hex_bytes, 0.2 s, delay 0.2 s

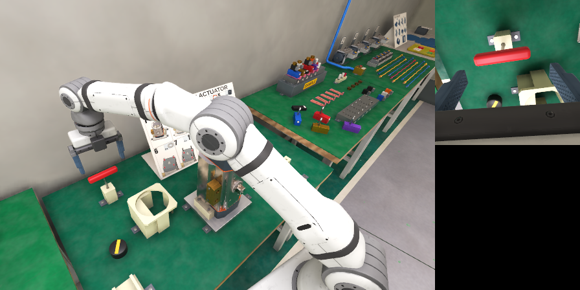R -304 527 508, 0 100 0, 78 0 63, 106. Base. Camera 1451, 5 65 76, 100 -8 0

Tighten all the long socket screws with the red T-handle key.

80B7FE81C7F28057E5097800800800
